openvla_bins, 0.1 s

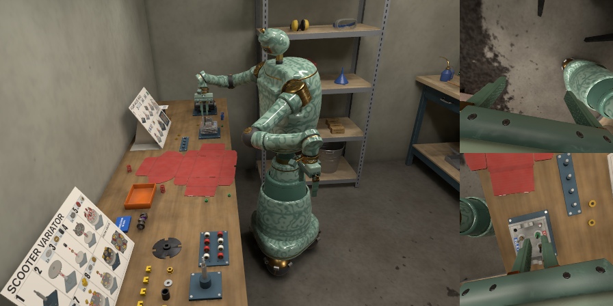R -156 -247 1991, 4 98 21, -100 4 -2, 19. L 322 137 1341, 4 89 46, -24 -43 87, 110. Base. Camera 832, -4 -89 -46

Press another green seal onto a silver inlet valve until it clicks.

135 117 133 128 137 133 74 128 128 128 128 128 128 255 128 128 128
